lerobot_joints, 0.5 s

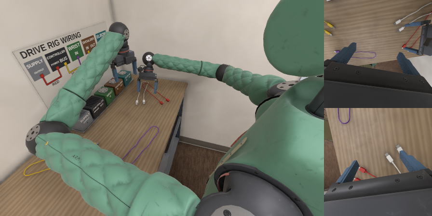R joints 65 47 -62 93 104 -94 -68, 788 -237 923, -27 44 -86, 91 40 -9, 110. L joints 80 14 -62 93 81 -116 74, 769 -84 1103, 0 0 -100, 0 -100 0, 110. Torso joints 630. Base. Camera 137 334 1485, 52 -57 -64, -74 -67 0
{"right_j1.pos": 65.5, "right_j2.pos": 47.1, "right_j3.pos": -61.7, "right_j4.pos": 93.0, "right_j5.pos": 104.1, "right_j6.pos": -94.4, "right_j7.pos": -67.9, "right_grip.pos": 100, "left_j1.pos": 80.4, "left_j2.pos": 14.3, "left_j3.pos": -61.9, "left_j4.pos": 93.0, "left_j5.pos": 80.5, "left_j6.pos": -115.7, "left_j7.pos": 74.0, "left_grip.pos": 100, "t1.pos": 629.7, "forward.pos": 0.0, "left.pos": 0.0, "turn_left.pos": 0.0}

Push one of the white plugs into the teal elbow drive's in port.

{"right_j1.pos": 73.8, "right_j2.pos": 44.4, "right_j3.pos": -71.6, "right_j4.pos": 89.8, "right_j5.pos": 104.6, "right_j6.pos": -92.6, "right_j7.pos": -76.5, "right_grip.pos": 100, "left_j1.pos": 80.4, "left_j2.pos": 14.3, "left_j3.pos": -61.9, "left_j4.pos": 93.0, "left_j5.pos": 80.5, "left_j6.pos": -115.7, "left_j7.pos": 74.1, "left_grip.pos": 100, "t1.pos": 630.4, "forward.pos": 0.1, "left.pos": 0.0, "turn_left.pos": 0.0}
